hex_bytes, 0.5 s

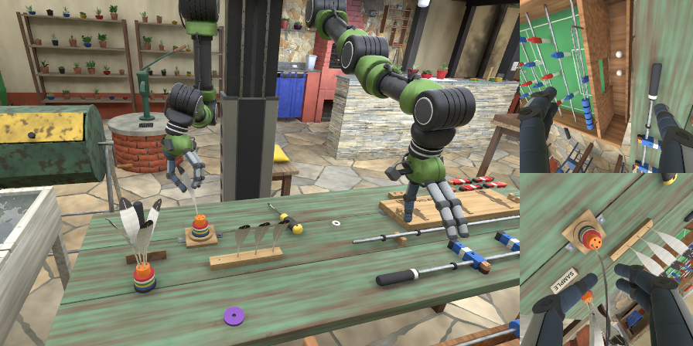R -175 394 742, 35 84 -41, 88 -45 -17, 23, tips 0 -21 146, 12 19 146, -12 20 147. L 372 334 517, 19 91 -38, -10 40 91, 126, tips 0 75 145, 12 -74 147, -12 -74 147. Base. Camera 571, 2 42 91, 100 -6 0

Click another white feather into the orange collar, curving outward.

69E8585847928A36D5CFF80080080080080A80D800800800800800800800800800000800800800800800800800800800800800800
